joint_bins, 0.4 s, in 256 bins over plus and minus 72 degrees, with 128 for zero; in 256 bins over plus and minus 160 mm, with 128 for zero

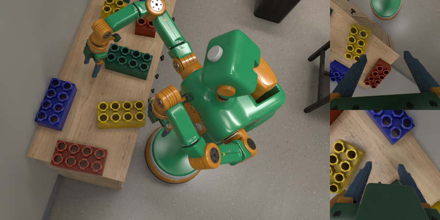R joints 1 108 3 98 106 -75 9, 359 -383 211, 28 0 -96, 0 -100 -1, 56. L joints 125 -6 -70 67 -61 115 -94, 277 -40 347, 0 0 -100, 0 100 0, 80. Torso joints 791. Camera 517 141 1285, -28 -21 -94, -85 51 14

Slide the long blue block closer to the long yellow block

58 132 156 104 132 185 114 179 128 128 128 128 128 128 128 255 128
